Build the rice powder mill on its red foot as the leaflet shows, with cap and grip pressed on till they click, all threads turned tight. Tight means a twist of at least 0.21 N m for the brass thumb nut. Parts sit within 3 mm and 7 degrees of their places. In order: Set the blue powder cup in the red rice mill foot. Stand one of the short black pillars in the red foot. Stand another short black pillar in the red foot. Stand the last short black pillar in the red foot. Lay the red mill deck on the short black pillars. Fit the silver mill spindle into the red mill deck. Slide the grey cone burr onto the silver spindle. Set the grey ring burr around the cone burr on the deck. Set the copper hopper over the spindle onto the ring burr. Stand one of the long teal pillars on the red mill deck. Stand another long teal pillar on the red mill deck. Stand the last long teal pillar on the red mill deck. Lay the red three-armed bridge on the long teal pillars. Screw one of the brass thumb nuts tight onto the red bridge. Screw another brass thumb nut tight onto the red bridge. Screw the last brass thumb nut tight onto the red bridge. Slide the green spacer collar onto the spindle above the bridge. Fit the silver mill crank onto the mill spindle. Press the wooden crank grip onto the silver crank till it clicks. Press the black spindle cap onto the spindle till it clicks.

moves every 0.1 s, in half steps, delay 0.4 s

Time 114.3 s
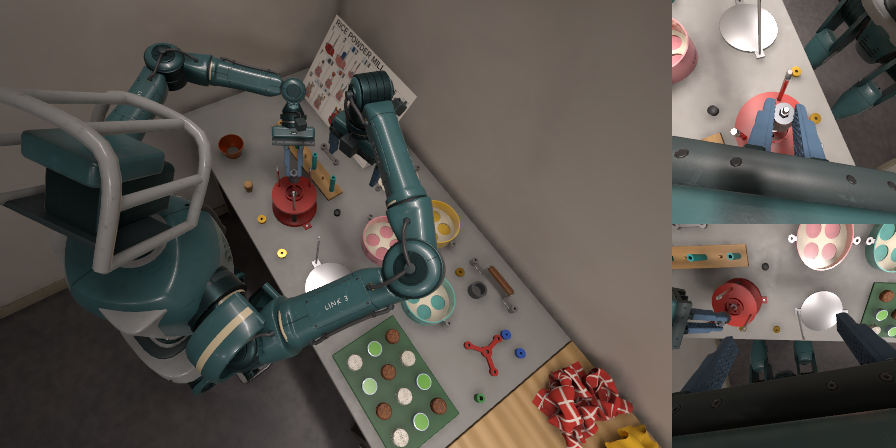C564 R521661365500600500574500432110e537622294 L484709386502571430400500497020e409657425

L500532500
L500518500
L500506500
L500502500
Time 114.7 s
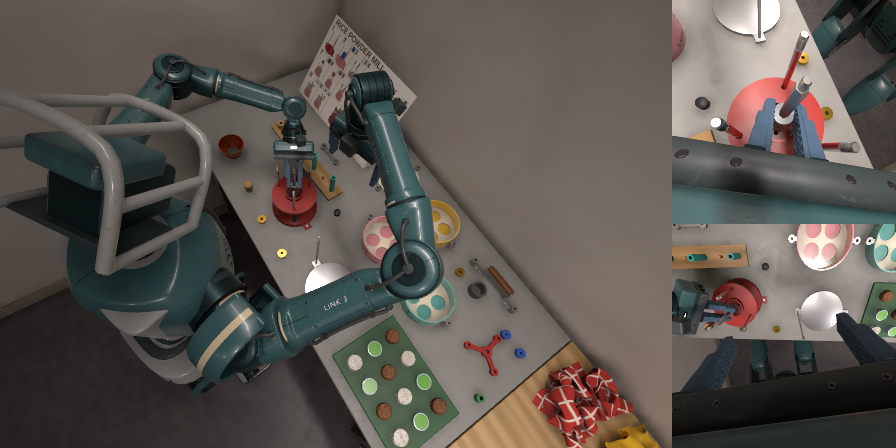C564 R521661365500600500574500433110e537623294 L485722386502571430400500497020e411663425

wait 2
R519514491499516504460 L500500500500500500511
R540530481500534510460 L500498502
R562546472499550516460 L501484516
R573556466499558518465 L499464533
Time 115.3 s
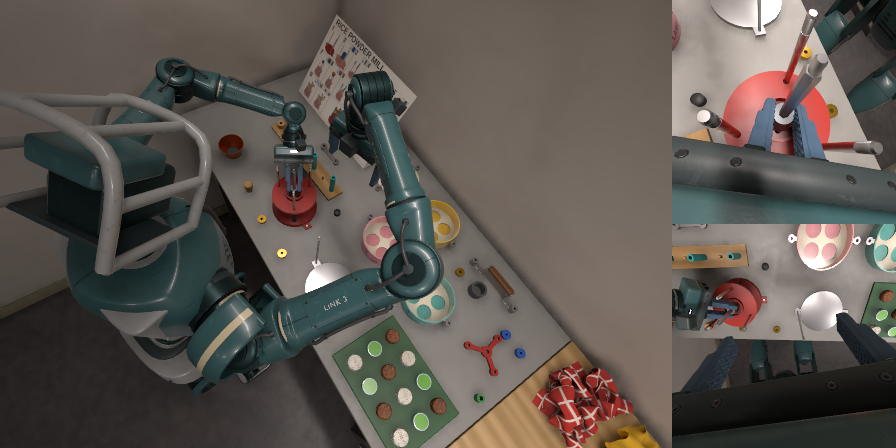C564 R521661365500600500574500433110e537623294 L485724386502571430400500497020e411665425

R579560463497564519500 L497444543
R579560463497566519500 L497432543
R581560465499566520500e520538448 L495420531
R582558467499566520500e514534451 L491414518
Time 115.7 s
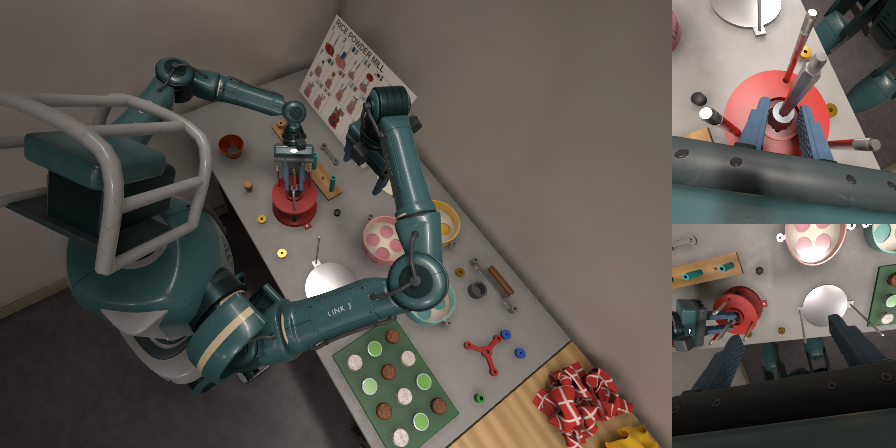C564 R531669361492600500552505415085e542630286 L485722388502571430400500497031e411663425

R582558467497566519500 L473434523
R582560467497566519500 L453464538e455478507
R582560469499566518500 L434492553e441490510
R584558468501566518500 L425508561500500500500e435500509
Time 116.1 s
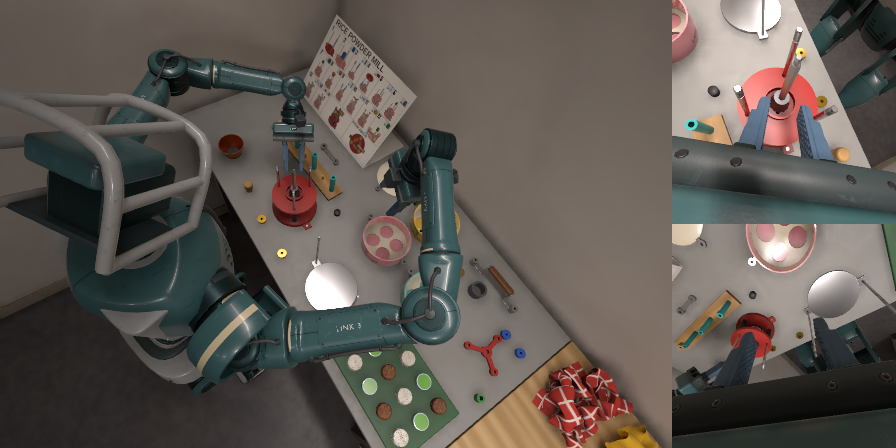C564 R548682353478597506505507400064e547638275 L484707396503571430400500497031e408656425

R586560468506566515500 L426520558
R588560470512566510500 L439526550
R589558472517566507500 L460534531
R591558471519566505500 L482538513
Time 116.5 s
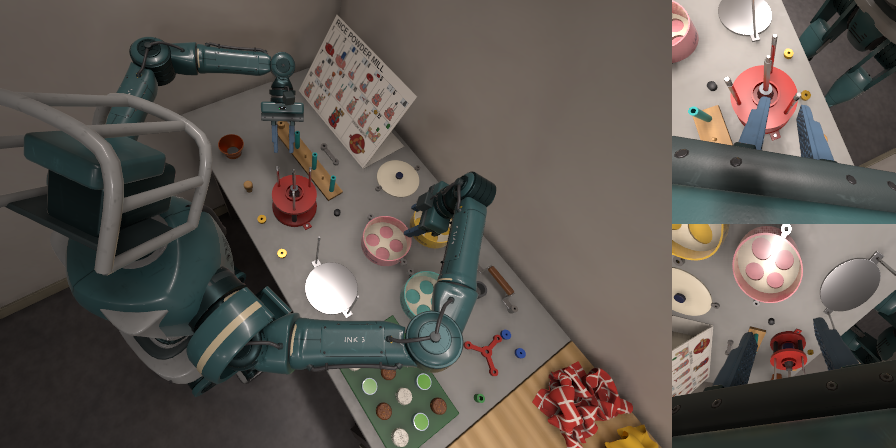C564 R565695345470594518456503410064e549646268 L473700405503571430400501496031e396654427

R593558471519566505500 L495526505
R592558469521566503500
R594558467521566503500 L502500500
R596558466519566505500e497526482
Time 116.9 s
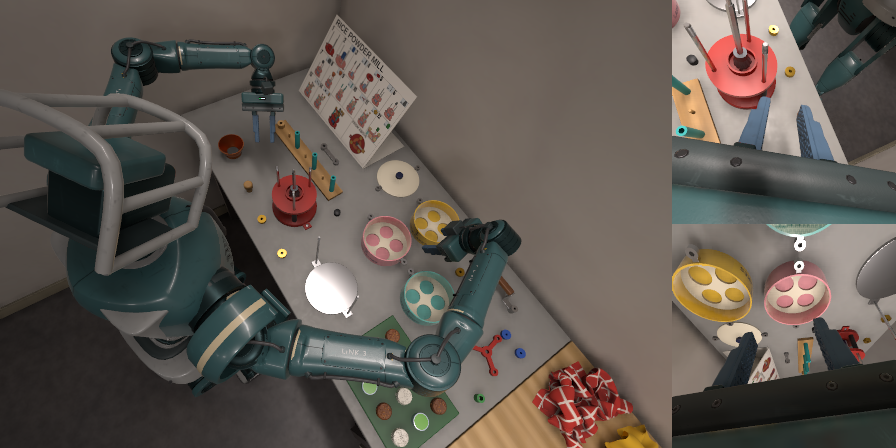C564 R584708339477589540419505442064e549654258 L461706413503571430400501496031e390657428

R596558466519566505500e499524496
R594558465519566503500
R588560466519562503500
R578562469517554503500
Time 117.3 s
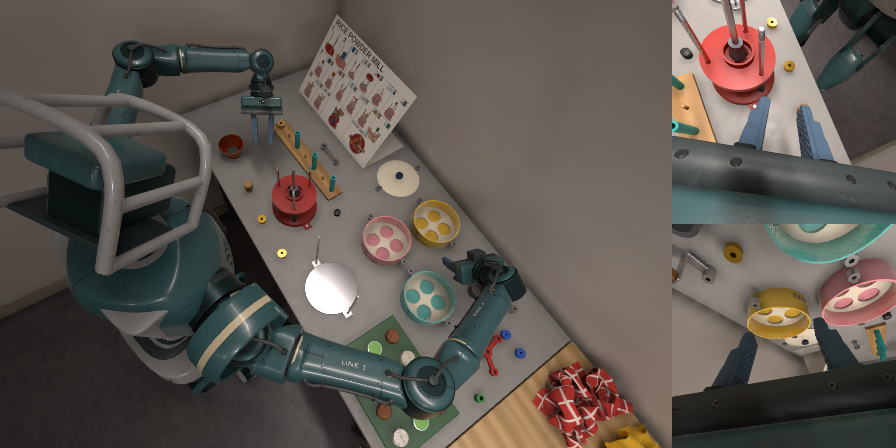C564 R604720332499581559401507488064e548661253 L461708414503571430400500496031e390658428

R550558482510534500500
R521548495504516499500
R504528501
hold
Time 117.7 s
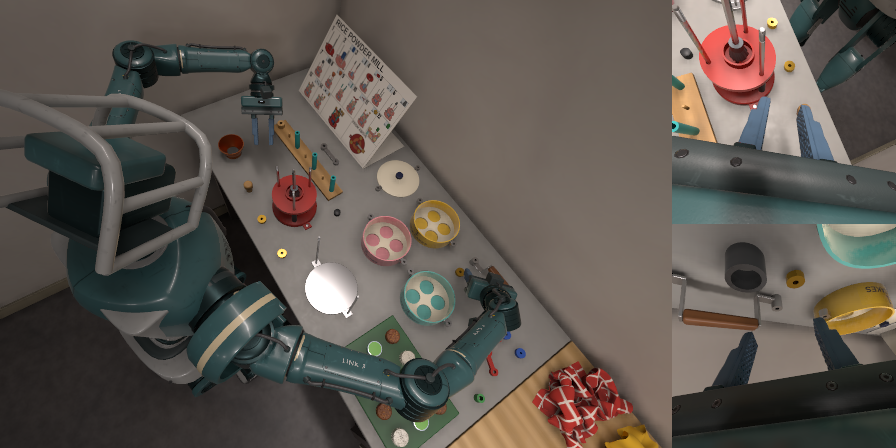C564 R623733324525573564406502535064e548668255 L461708414503571430400500496031e390658428

hold
hold
R500500502
R500502500
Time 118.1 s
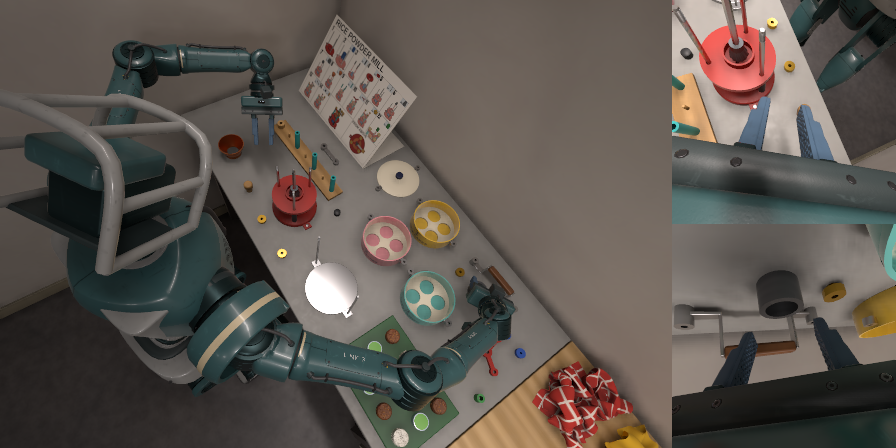C564 R628742322533571562411500546064e548673257 L461708414503571430400500496031e390658428

R496516499
R493532497498498500500
R496540499
R498534500
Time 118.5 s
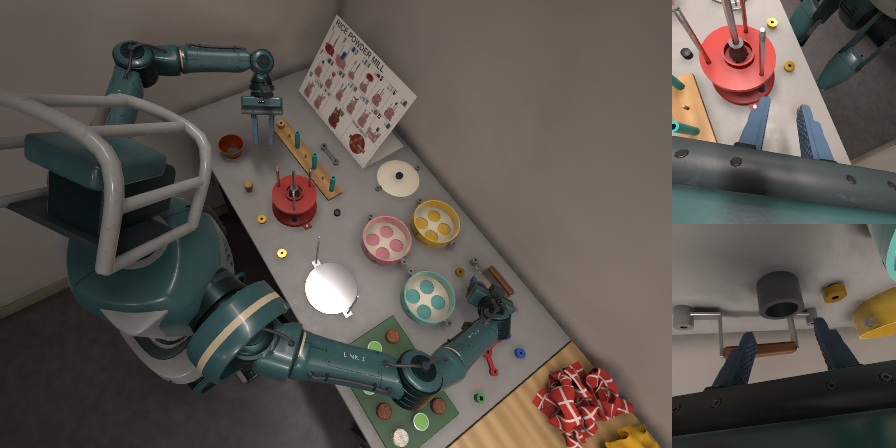C564 R628742322533571562411501546064e548673258 L461708414503571430400500496031e390658428

R498520500
R500506500
hold
R500500500500500500460
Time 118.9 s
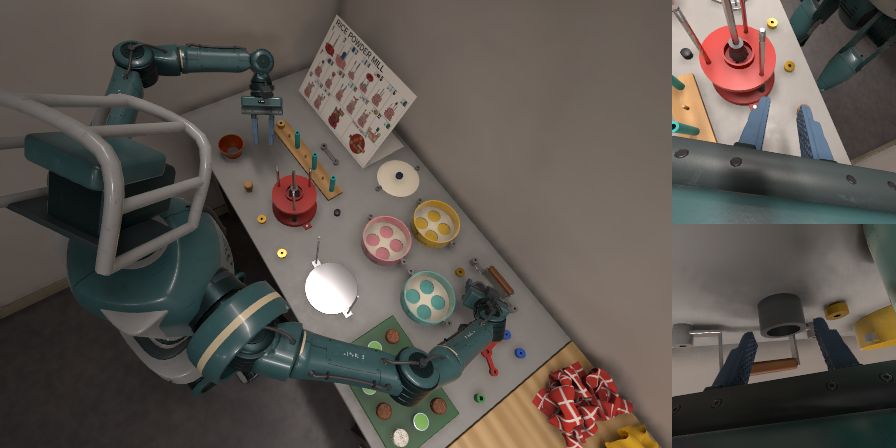C564 R627749322532572562411501545064e548677260 L461709414503571430400500496031e390658428

R500500500500500500460
R500500500500500500460
R500500500500500500460
R500500500500500500460
R500500500500500500490
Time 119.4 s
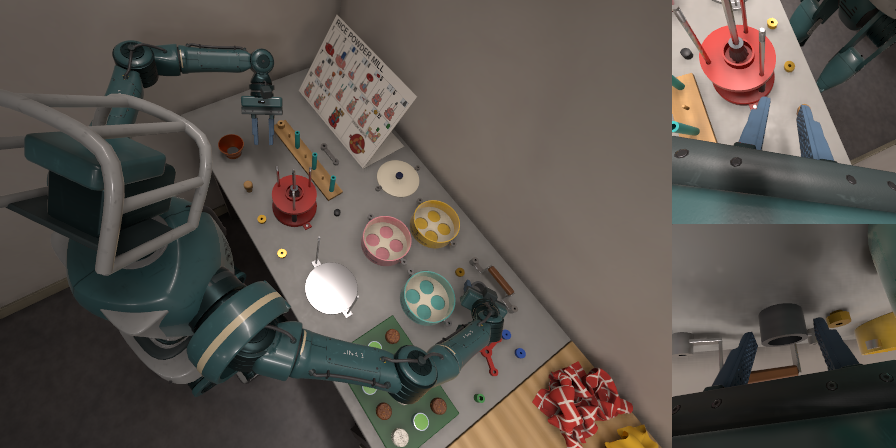C564 R627750322532571562411501545059e548678260 L461708414503571430400500496031e390658428

R500500500500500500490
R500500500500500500490
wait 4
R500474500
R494446503
R475424510500492500500
R449420522500484502500
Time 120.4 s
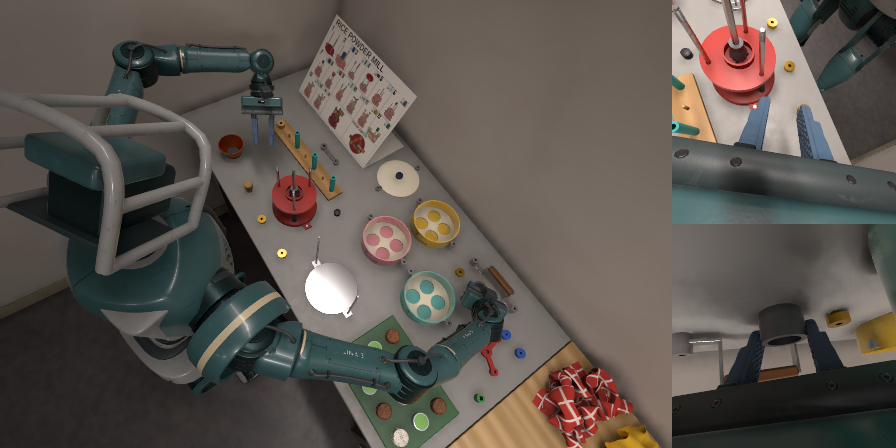C564 R627750322532571562411501545046e548678260 L461708414503571430400500496031e390658428

R425434536500476502500e493452459
R408454545500472500500
R400464548502468500500
R398466549502468502500
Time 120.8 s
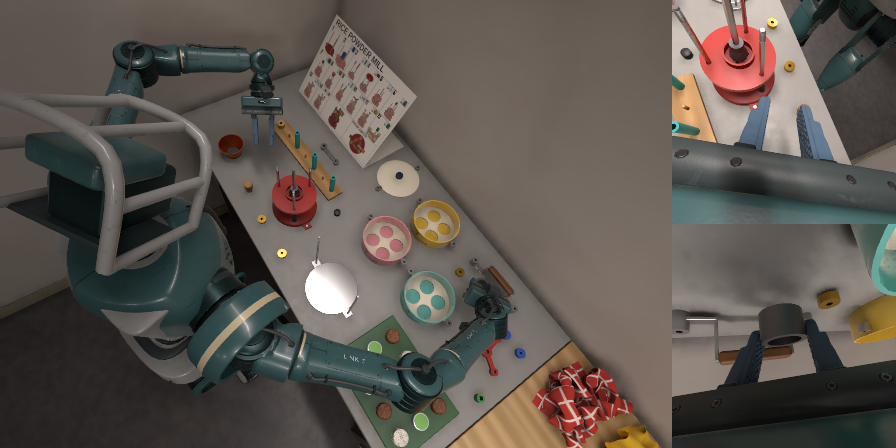C564 R623738323530572563409501542046e547668252 L461708414503571430400500496031e390658428

R398464549500468502500
R398464549500468500500
R398464549500468500500
R398464547500468502500e501488504
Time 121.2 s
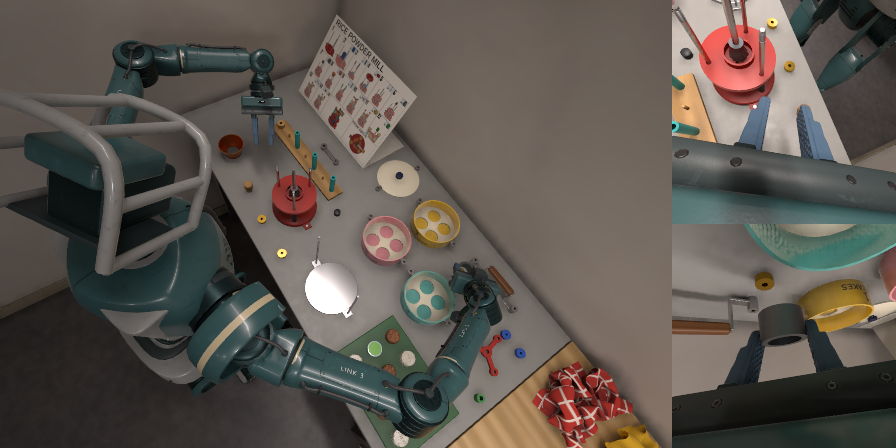C564 R604728333516572568402501522046e545662245 L461708414503571430400500497031e390658428

R400464547502468502500e501484506
R398466545502468500500
R398466545500468500500
R400464545500468502500
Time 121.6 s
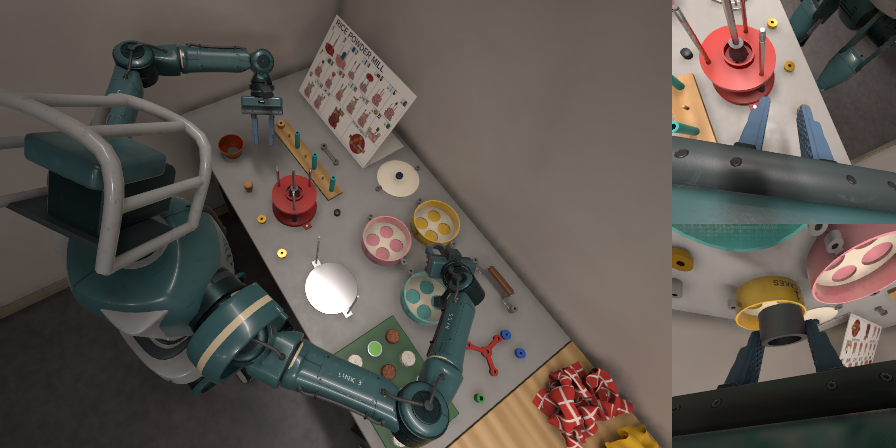C564 R582721343500572570400501499046e545660244 L461708414503571430400500497031e390658428

R400464545500468502500
R400464545500468500500
R400466545500468500500e511480545
R402466544500468500500e511476553
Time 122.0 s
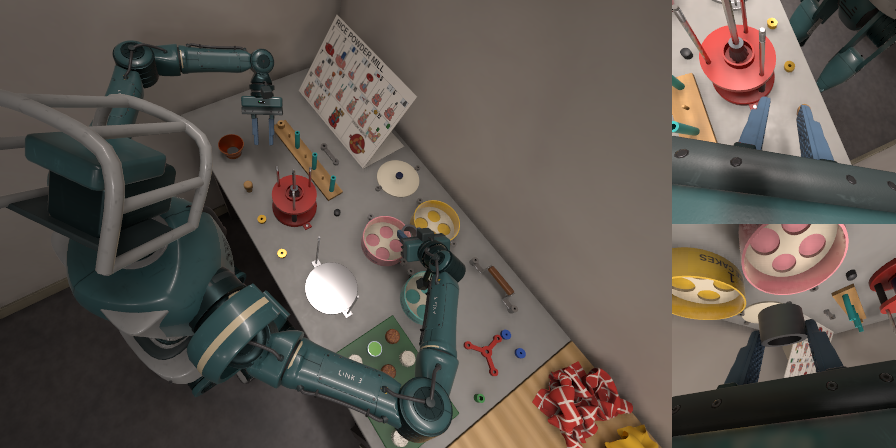C564 R561713353483572568403500475046e546657248 L461708414503571430400500497031e390658428

R402466544500468500500e509478555
R401466542500468500500e506480564
R401464542500470502500
R401464542502470502500
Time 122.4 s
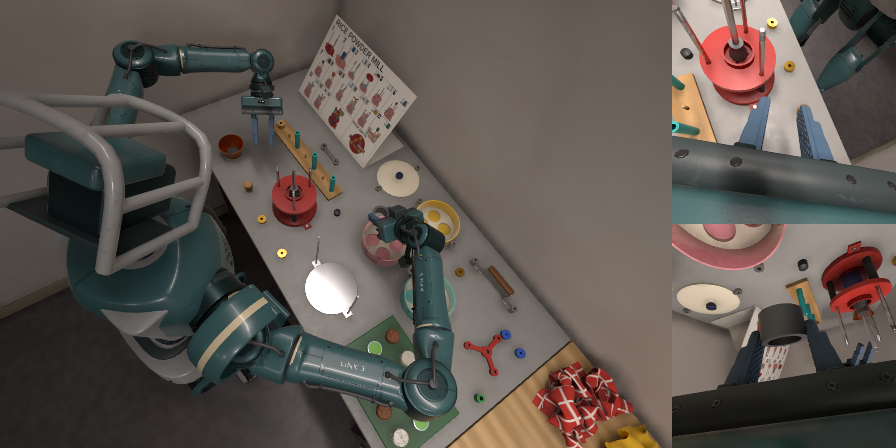C564 R539706363467572562412500453046e548653257 L461708414503571430400500497031e390657428

R401466542502468500500
R402466544500468500500
R404466544500470500500e487480585
R405466542500470500500e481480586
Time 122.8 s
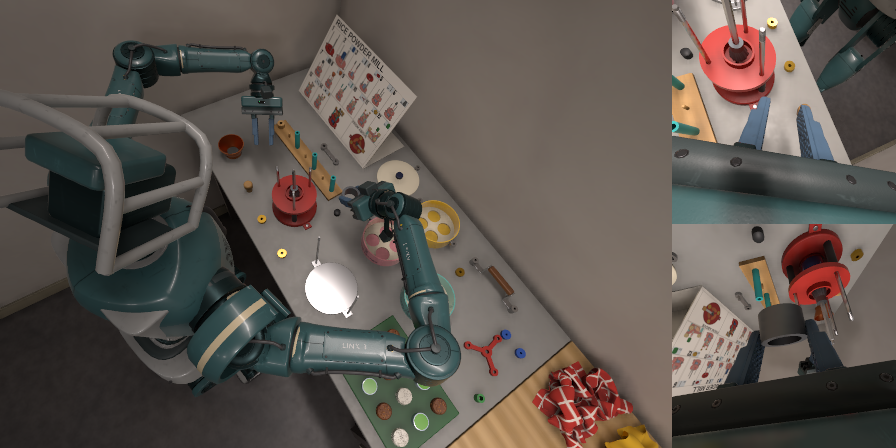C564 R518699373454571553425500434046e549649272 L461709414503571430400500497031e390658428

R416476534500472500500e480488576
R432490529500478502500e480498566
R458510519502488502500
R481526507502494500500
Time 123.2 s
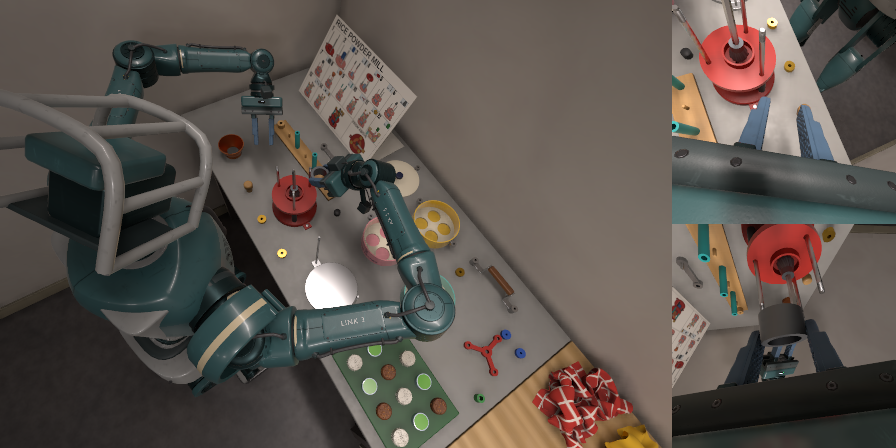C564 R497691382443571541442500418046e547645290 L461708414503571430400500497031e390658428

R494522501
hold
hold
hold
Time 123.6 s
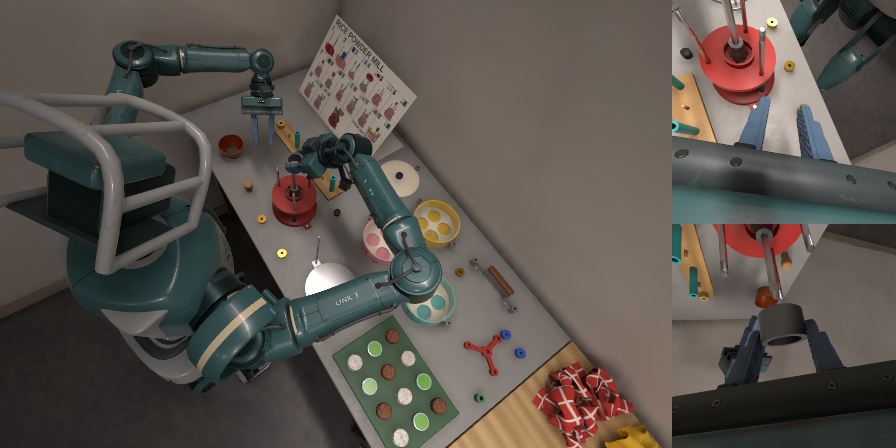C564 R485691387438571532454500411046e544646300 L461709414503571430400500497031e390658428

R503518504
R503538506502500500500
R501548504
R500548500
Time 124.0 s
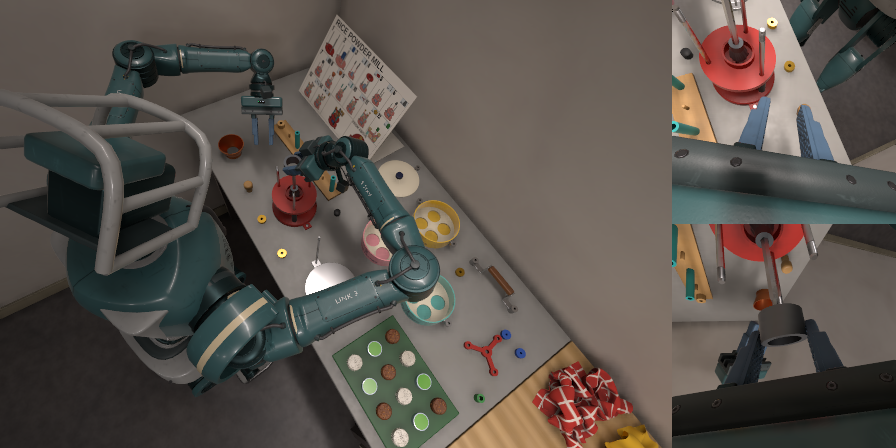C564 R484693388438571532455500411046e544647300 L461708414503571430400500496031e390658428

R500548500
R500550500
R500550500
R500550500
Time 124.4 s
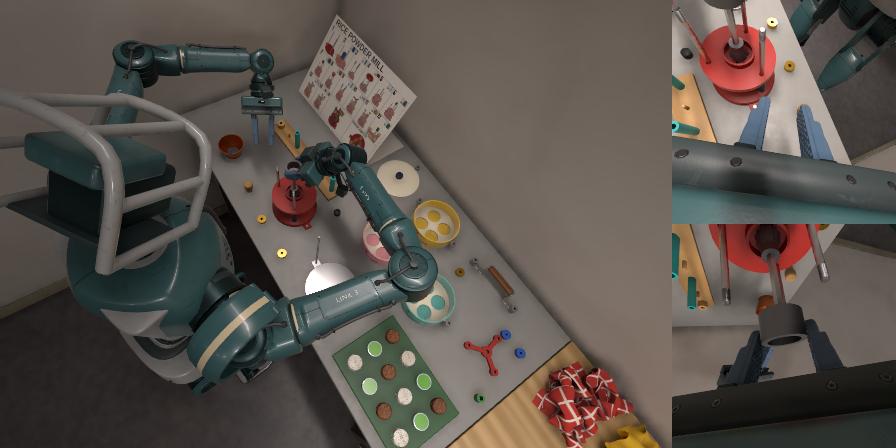C564 R484702388438571533455501411046e544652301 L461708414503571430400500496031e390658428

R500548498e497520509
R500546500
R500540500
R500532500
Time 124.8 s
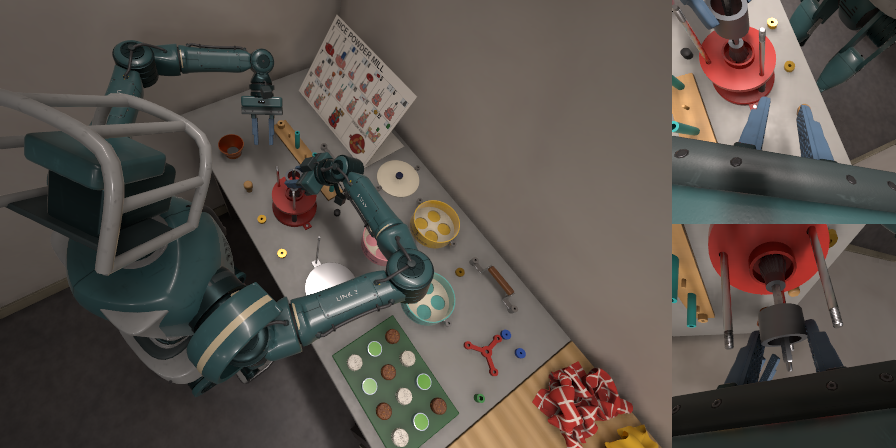C564 R484713388438571532455501411046e545658302 L461708414503571430400500496031e390658428

R502518498
hold
hold
R500498500
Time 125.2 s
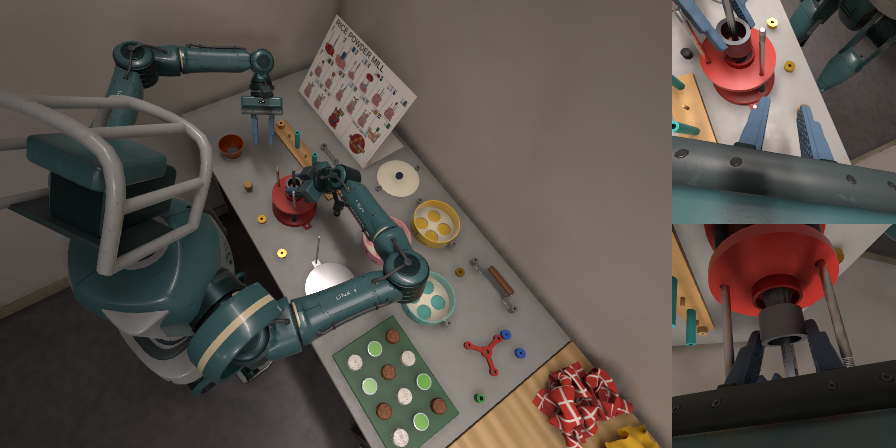C564 R484722388437571533455501411046e544662303 L461708414503571430400500496031e390658428

R500500500500500502500
R500500500506498511500
R502502500509500519500
R502506500506500513500
R502506500503500506500
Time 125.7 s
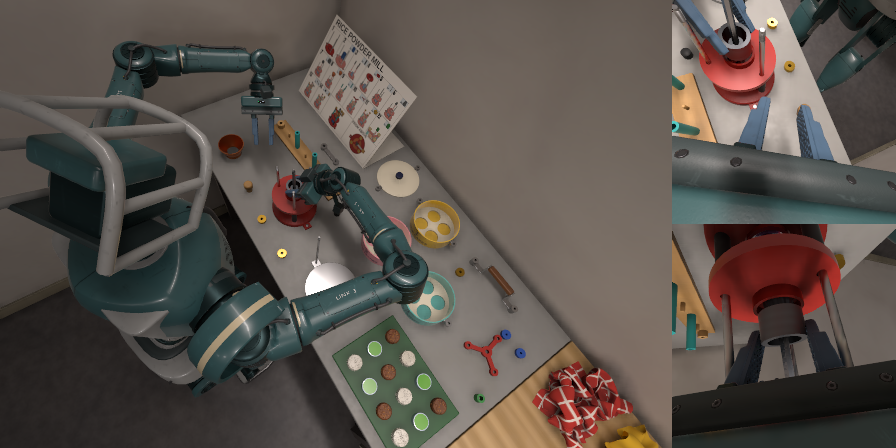C564 R484723388437571533455501411046e544663303 L461708414503571430400500496031e390658428

R500504500
R502504500500500498500
R502504500497500492500
R498506500494500489500
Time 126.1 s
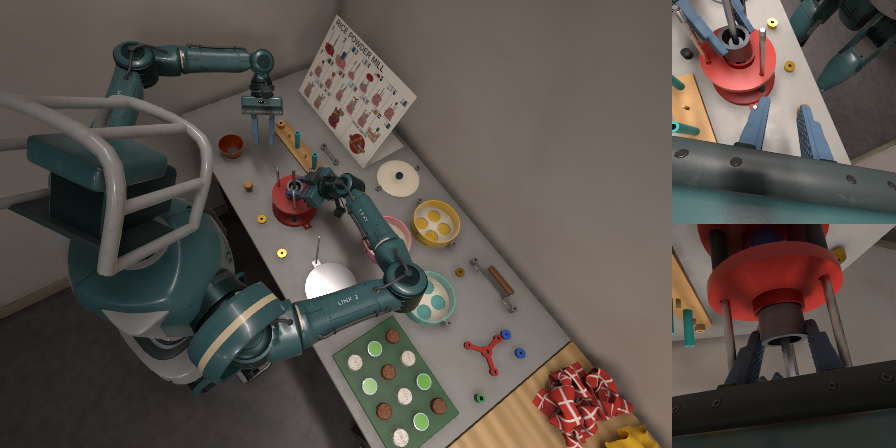C564 R485724388431563535455501411046e545669300 L461708414503571430400500496031e390658428

R498510500494500489500
R498514500496500488500
R498510500
R500506500498500498500
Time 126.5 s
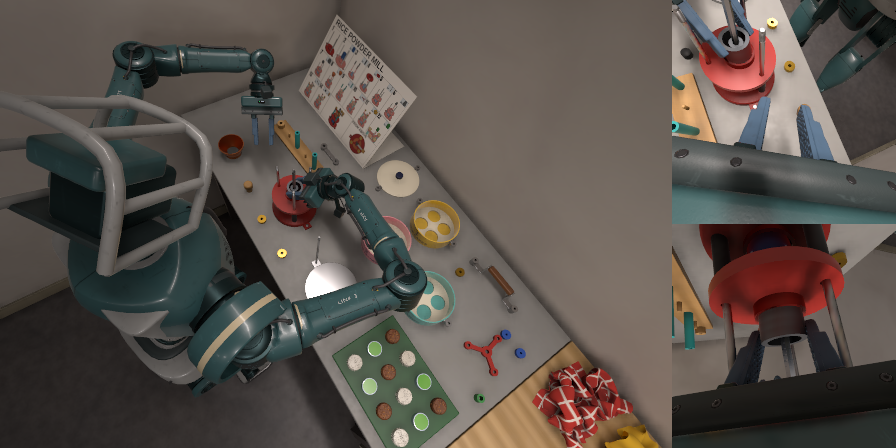C564 R485725388434567534455501411046e545667302 L461708414503571430400500496031e390658428

hold
hold
hold
R500500500500500500510 L485512510510508496540e494494501
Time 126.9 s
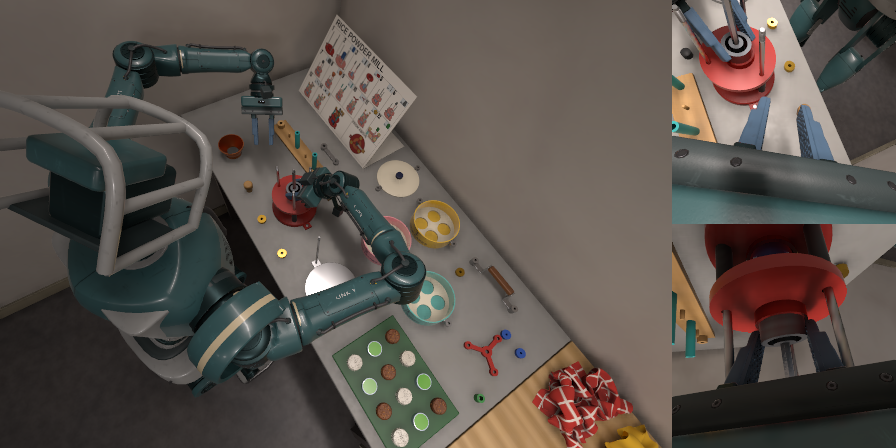C564 R484728388438571532455501411046e544665304 L461708414503571430400500496031e390658428

R502498500500500500506 L469528521519520493540e486492500
R511486494 L451542532531530489540e474492500
R526472488 L440552540537536488540e459496498
R537456480 L436554545540540485540e449496496
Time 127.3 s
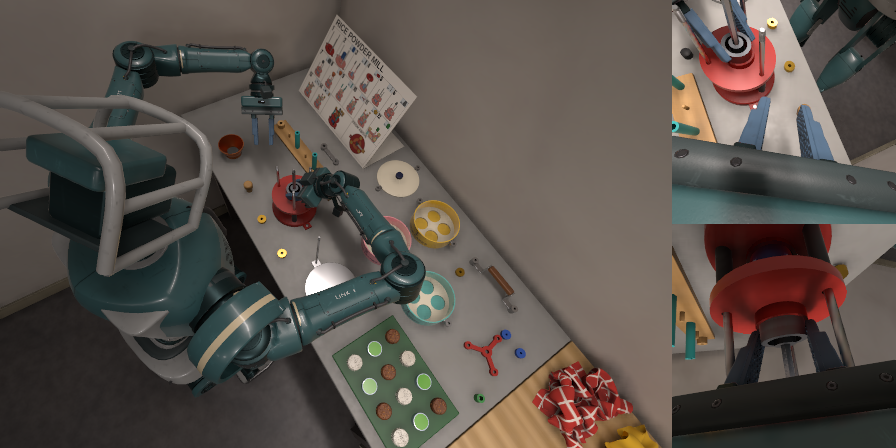C564 R485727388437571532455501411052e544665304 L460709415502573432400501499032e389658428

R545450475 L436556545542542485540
R548446474 L437554547544542485534
R552448473 L439554548542540485500
R559462464500500500500 L441550546540538485500
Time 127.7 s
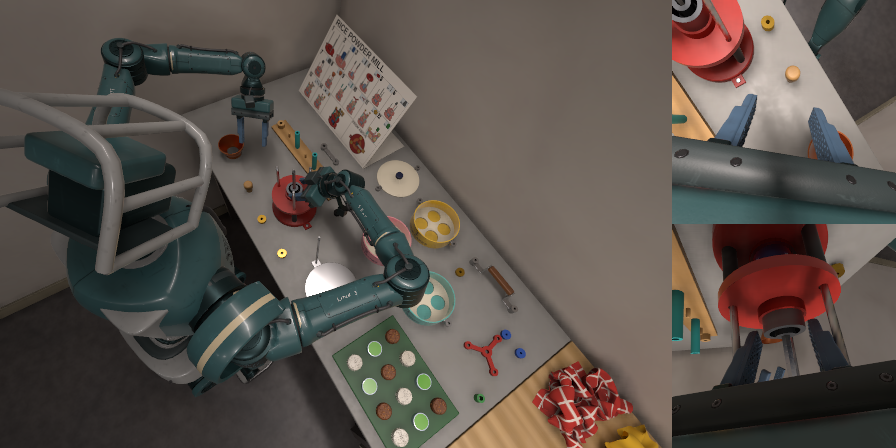C564 R489722386438571532455501411052e546662299 L449720423495588452403508525068e381657428

R566476455 L446548541539536488500
R567488449e509496444 L461534533531530491500
R563494451e506494448 L473522523519520495500
R551498463 L486512512510510496500e483496493
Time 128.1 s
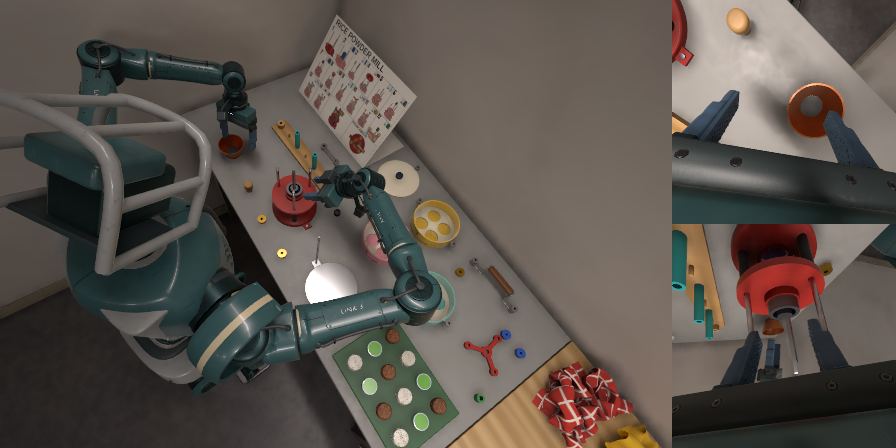C564 R501712379438571532455501411052e549659289 L436731432496599483416506555102e367658425

R537498476 Le496496499
R518498487
hold
hold
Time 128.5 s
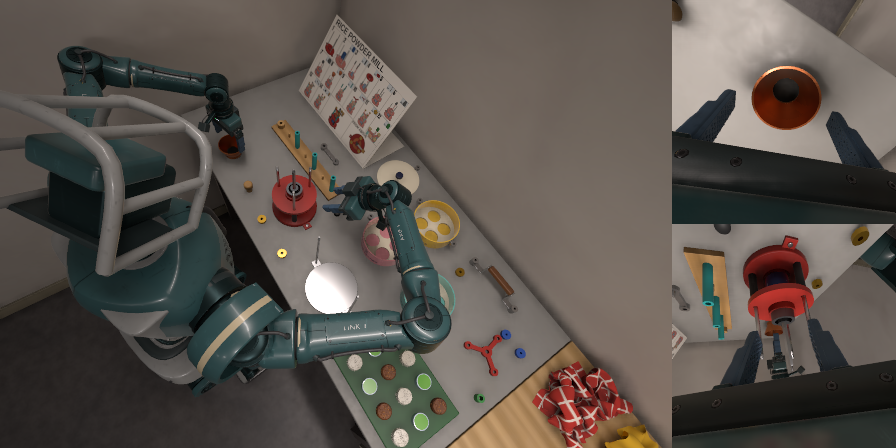C564 R514710369438571532455501411052e550658278 L429737437500600500427500568102e359660422

hold
L500516500
L500532500
L500538498
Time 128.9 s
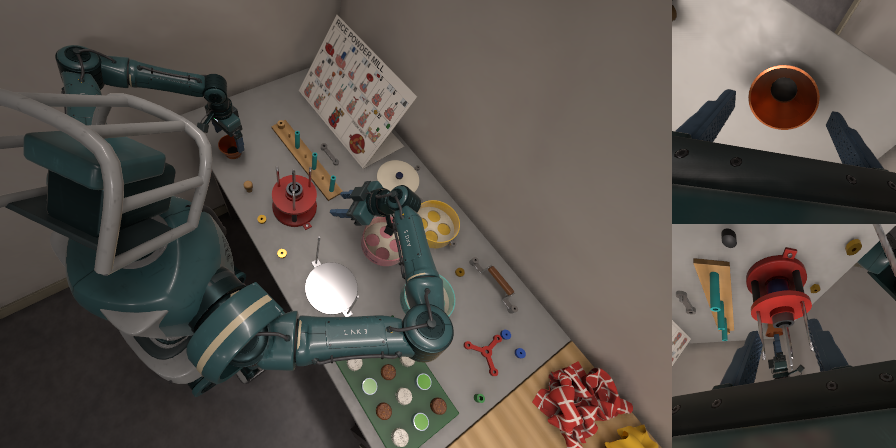C564 R516710367438571532455501411052e550657276 L429737438500600500427500568102e359660422

L500530500
L498518500
L500506500
hold
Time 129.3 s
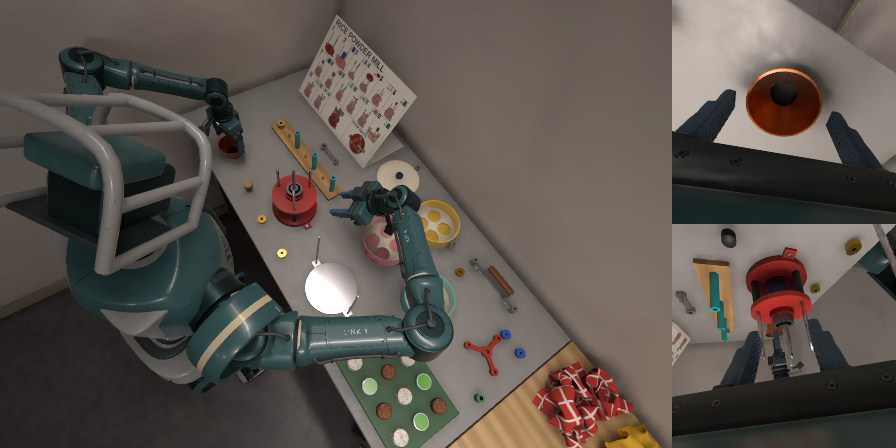C564 R516710368438571532455501411052e550657276 L429742438500600500427500568102e361661423

L500500500500500500460
L500500500500500500460
L500500500500500500460
L500500500500500500460
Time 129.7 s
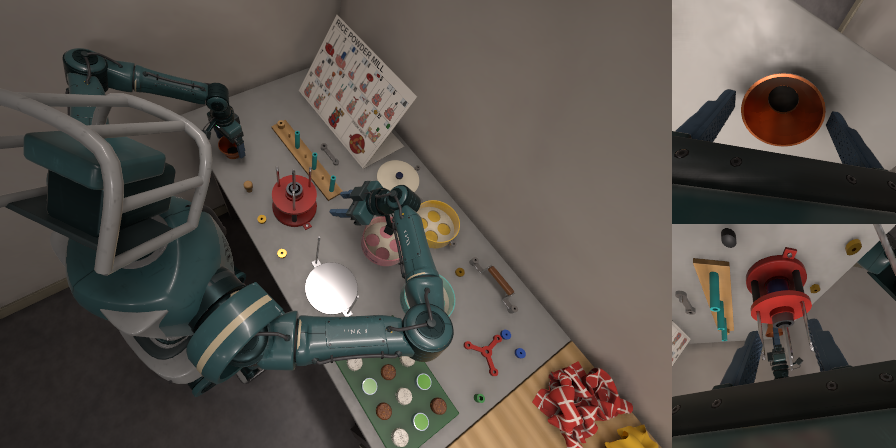C564 R516710368438571532455501411052e550657276 L429745438500600500427500568102e361662423

L500500500500500500490
L500500500500500500490
L500500500500500500490
hold
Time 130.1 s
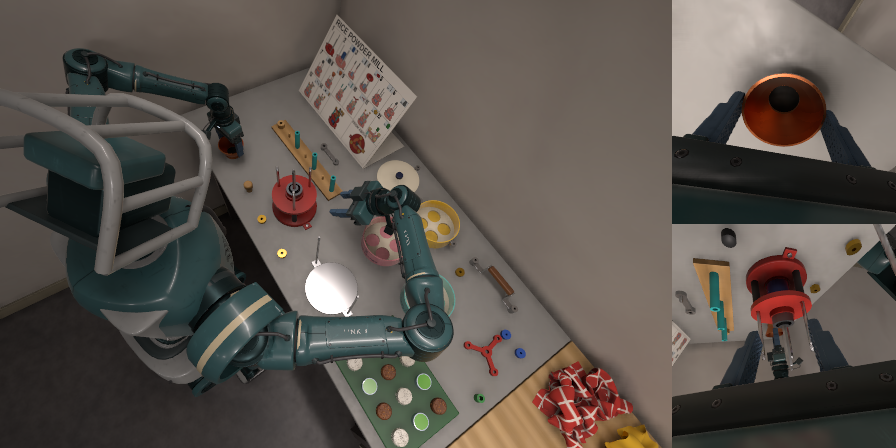C564 R516710368438571532455501411052e550657276 L429745438500600500427500568083e361662423

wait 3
L500474500
L502446500
L504416497
L505400493500504500500e485470492
L514394488500510500500e497464496
L525398478498518500500
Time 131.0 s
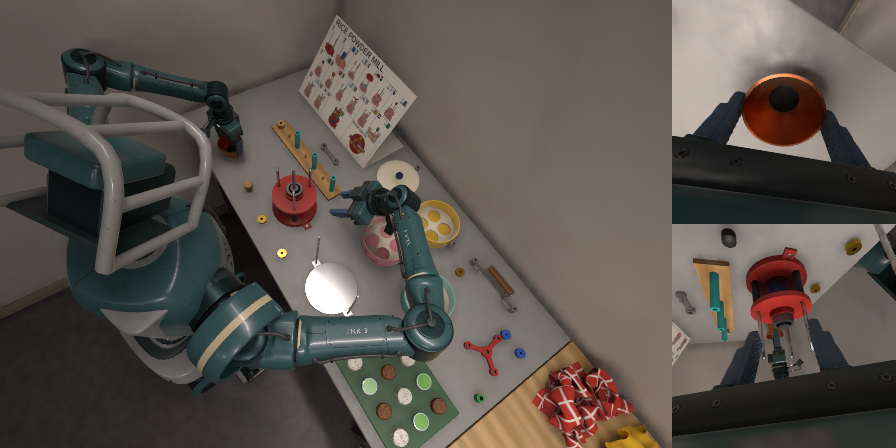C564 R516710368438571532455501411052e550657276 L429739438500600500427500568083e360661423

L539408465498526500500
L550416456500532500500
L560428448500538500500
L567440441500544500500
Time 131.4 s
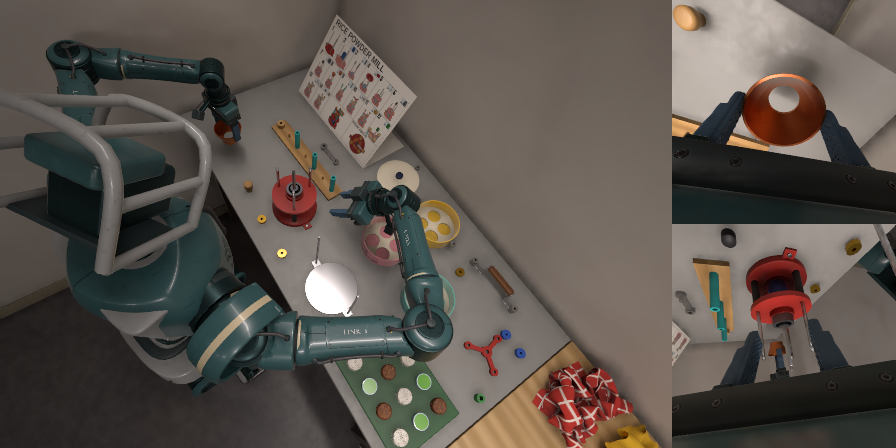C564 R516710367438571532455501411052e550658276 L432718435500600500432500573083e359654422

L573452436500550500500
L574460431500552500500e580462507
L576464431500552500500
L578462431500550500500
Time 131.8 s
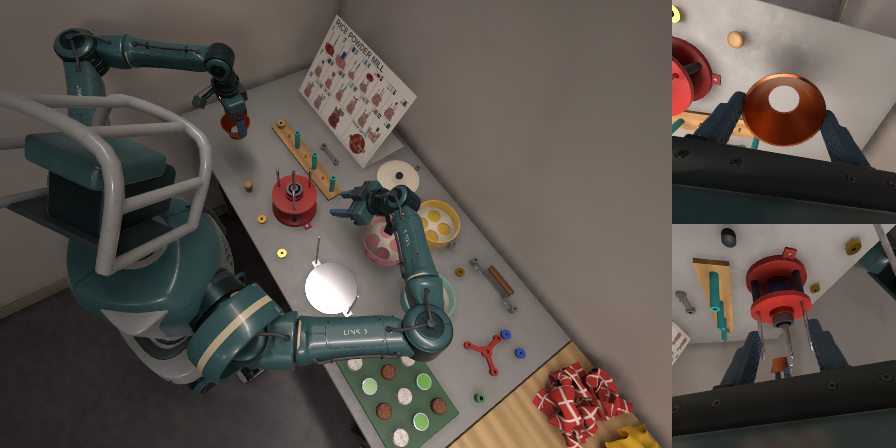C564 R516710368438571532455501411052e550658276 L444702424500600500455500589083e369648424

L578464431500550498500
L576464431500552498500
L574464431500552500500e590474479
L574466433500550500500e589474473
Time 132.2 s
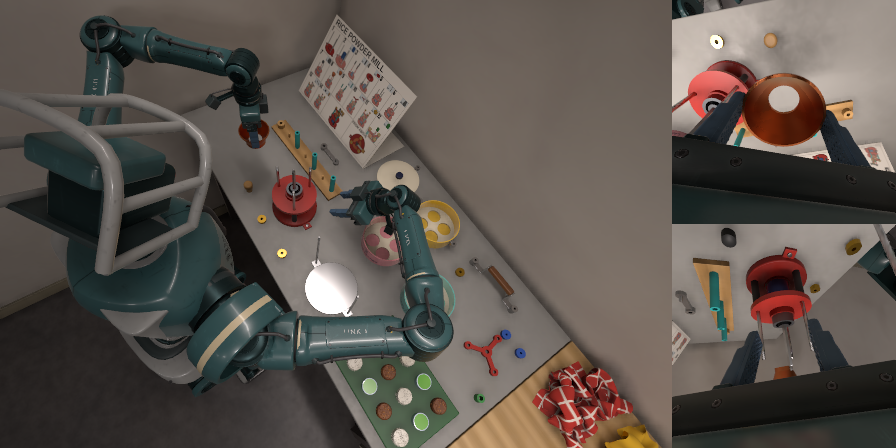C564 R516710368438571532455501411052e550658276 L460693409499600501492499600083e387641425

L567476441500544498500
L553490453500534498500
L532512471500522500500
L514526486500510500500
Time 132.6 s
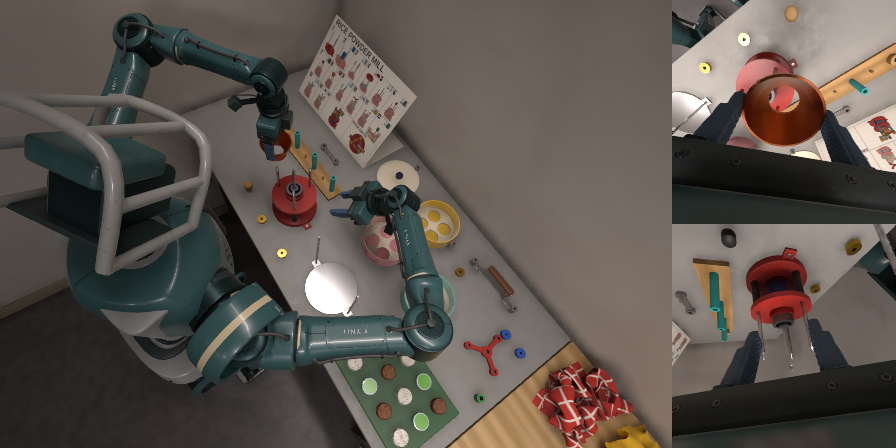C564 R516710368438571532455501411052e550658276 L476686395499600501530499596083e407636421

L504522497
hold
L500500500500500500500
hold
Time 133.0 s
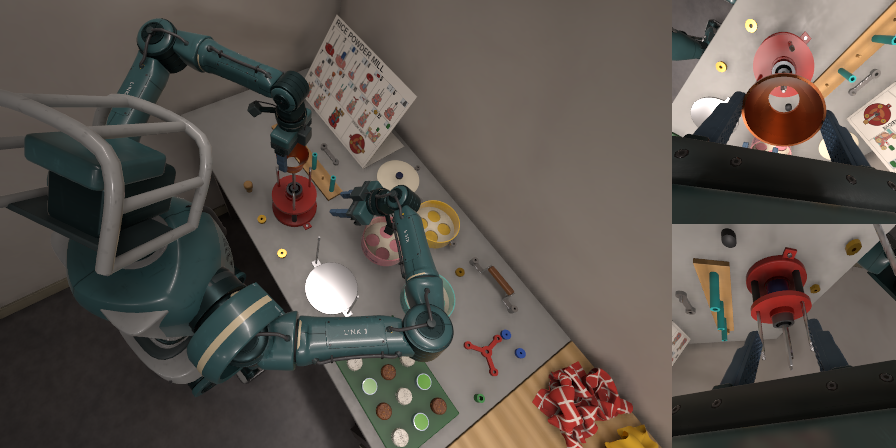C564 R516710367438571532455501411052e550658276 L484687387500600501546499589083e417636418

L500502500
L500516502
L500532502498500500500
L500540502
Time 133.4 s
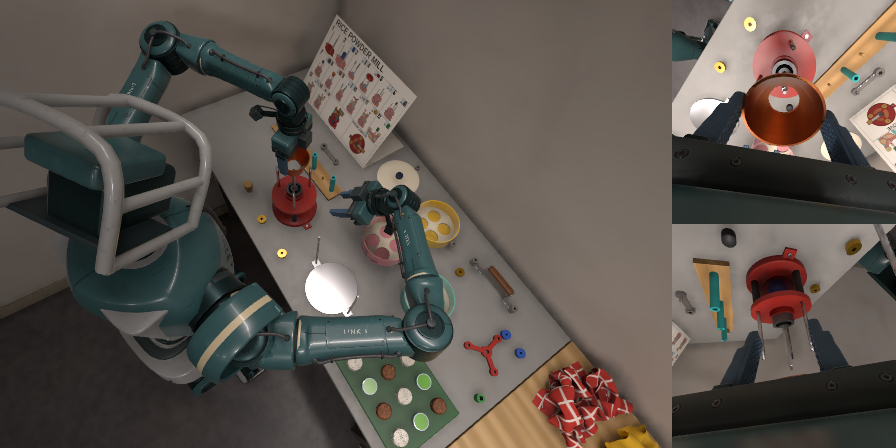C564 R516710368438571532455501411052e550658276 L484688387500600501546499589083e417637419

L500542500
L500542498e501514504
L500542500e504512501
L500542500
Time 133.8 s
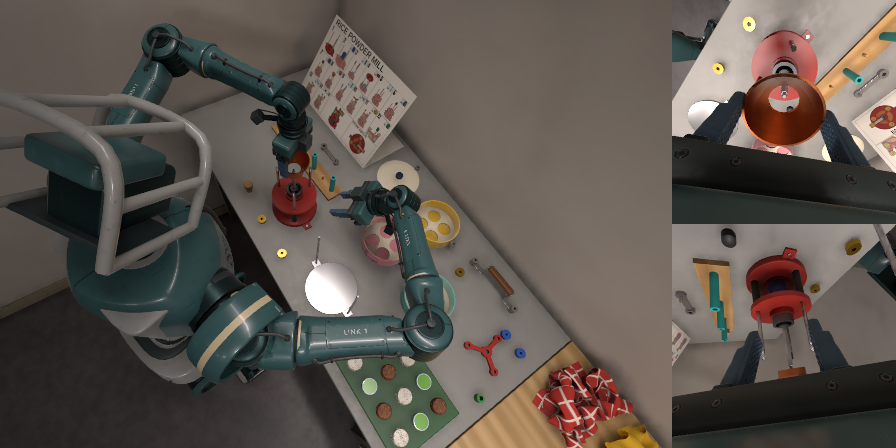C564 R516710368438571532455501411052e550658276 L485694388500600500546500589083e417640420

L500542500
L500542500
L500542500
L498536500
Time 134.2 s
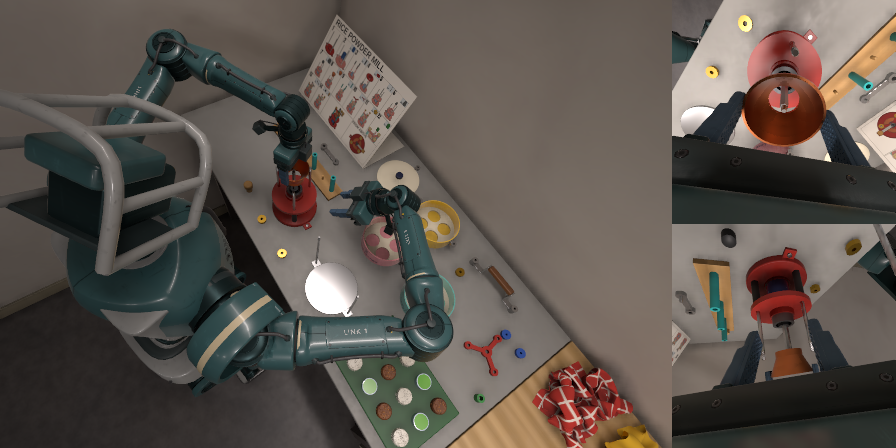C564 R516710367438571532455501411052e550658276 L485703388500600500546500589083e417644420

L500526500
L500514500
hold
hold
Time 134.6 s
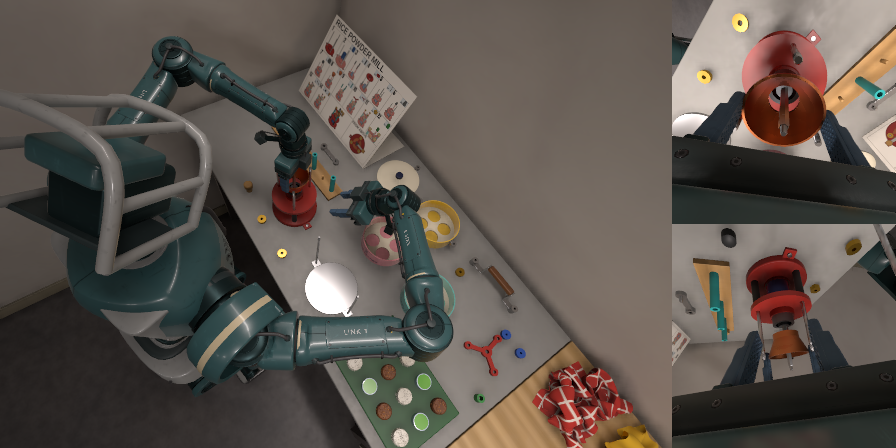C564 R516710368438571532455501411052e550658276 L484712388500600500547500589083e418648421

L500498500
L500498500498500502500
L503500504489500506500
L503504508481500509500
L503506508487500508500
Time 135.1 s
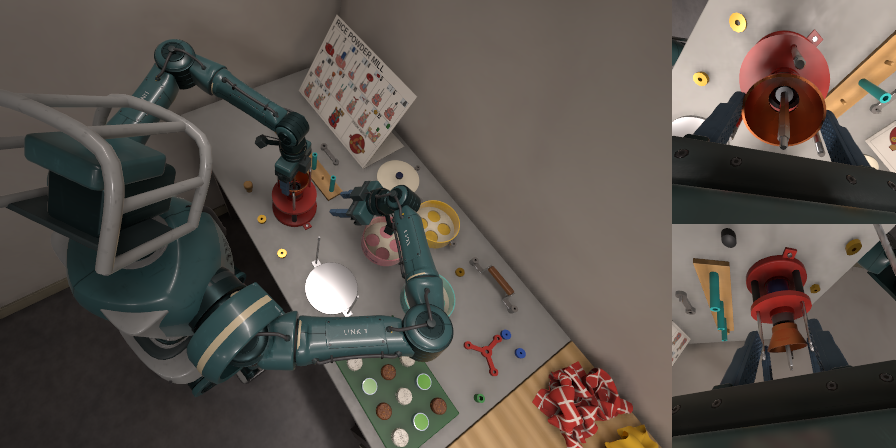C564 R516710368438571532455501411052e550658276 L484714388500600500547500589083e418649421

L500508502
L499506496500500500500
L497504496
L497504496506500497500
